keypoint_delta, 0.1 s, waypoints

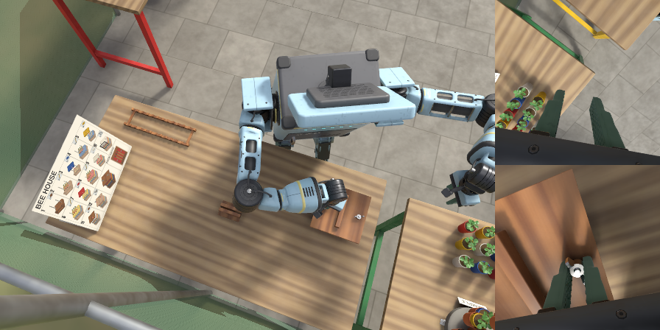R 267 1383 317, 0 100 0, -89 0 46, 16. L 671 1216 307, -1 100 -1, -7 1 100, 34. Base. Camera 1540, -3 94 33, 100 3 0

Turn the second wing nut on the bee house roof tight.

R501498500475501497522501502 L499501500501499500500499500 B500500500
